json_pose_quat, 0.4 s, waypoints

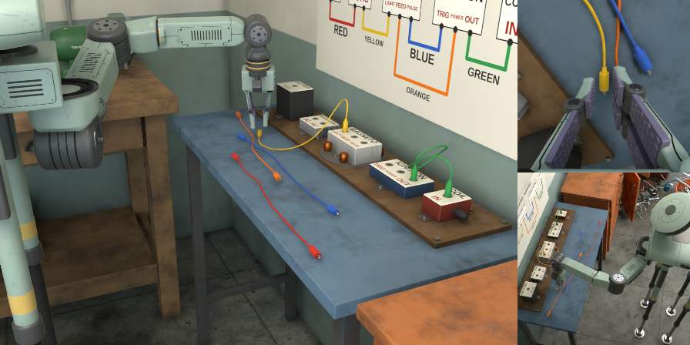R 716 296 51, 5 11 -99, -93 38 -1, 19. Base. Camera 235 -1085 542, 30 86 -41, 94 -33 -1
{"arm": {"position": [0.716, 0.296, 0.051], "rotation": [0.052, -0.557, 0.828, 0.031], "gripper": 0.019}, "base": [0.000, 0.000, 0.000]}

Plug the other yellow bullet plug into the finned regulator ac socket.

{"arm": {"position": [0.715, 0.293, 0.026], "rotation": [0.052, -0.557, 0.828, 0.029]}}
